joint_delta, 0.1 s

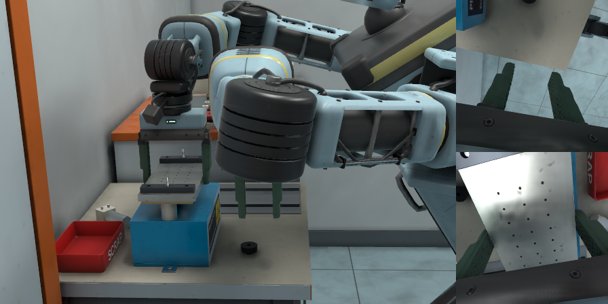R joints 138 5 -100 84 -73 84 -14, 500 36 928, 1 0 -100, 100 0 1, 96. L joints 133 47 -91 137 101 -88 1, 346 164 915, 0 -1 -100, -100 -1 0, 43. Torso joints 341. Base. Camera 291 1144 1290, 10 -96 -27, -100 -9 -4

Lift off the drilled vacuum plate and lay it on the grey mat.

R520500512493518517495490 L501500500501500500501500 B500500500
